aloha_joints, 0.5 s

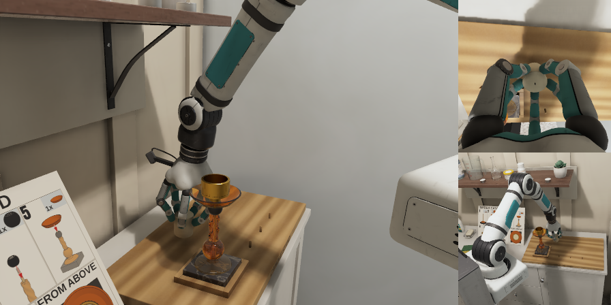R joints -16 54 90 0 25 127, 662 171 94, 18 5 -98, -34 -93 -11, 39, tips 0 -25 147, 25 -8 147, 16 23 146, -17 24 147, -26 -8 146. Torso joints 807. Camera -20 587 502, 75 -59 -30, -61 -79 4
[-0.276, 0.949, 1.571, -0.008, 0.435, 2.211, 0.25, 0.000, -0.025, 0.147, 0.025, -0.008, 0.147, 0.016, 0.023, 0.146, -0.017, 0.024, 0.147, -0.026, -0.008, 0.146, 0.807]

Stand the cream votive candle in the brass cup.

[-0.226, 0.755, 1.725, 0.003, 0.399, 2.202, 0.16, 0.000, -0.014, 0.141, 0.009, -0.003, 0.139, 0.008, 0.012, 0.140, -0.008, 0.010, 0.140, -0.011, -0.004, 0.139, 0.807]
